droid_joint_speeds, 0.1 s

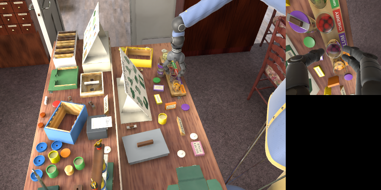R joints 90 59 -123 97 -58 -4 -63, 659 -511 888, 0 -1 -100, -99 -17 0, 54, tips 0 -39 176, 15 38 178, -15 38 178. Torso joints 883. Base. Camera 380 728 1956, 26 -65 -72, -93 -38 0

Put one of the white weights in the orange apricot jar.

[0.07, -0.01, 0.08, 0.30, -0.15, -0.10, 0.28, 0.65, 0.000, 0.010, 0.000, 0.000, -0.021, 0.000, 0.000, -0.014, 0.000, 0.000, 0.000, 0.000, 0.00]
